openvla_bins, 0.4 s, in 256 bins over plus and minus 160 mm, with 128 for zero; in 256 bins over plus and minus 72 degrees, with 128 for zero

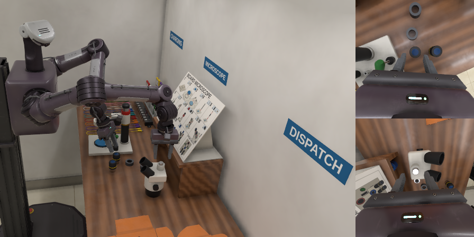R -66 160 1311, -11 89 45, -97 -1 -22, 52. L -323 144 1528, 27 89 37, -20 43 -88, 46. Base. Camera 942, 11 -89 -45

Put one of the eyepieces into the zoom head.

128 128 128 128 128 128 120 131 140 133 128 128 129 124 128 128 128
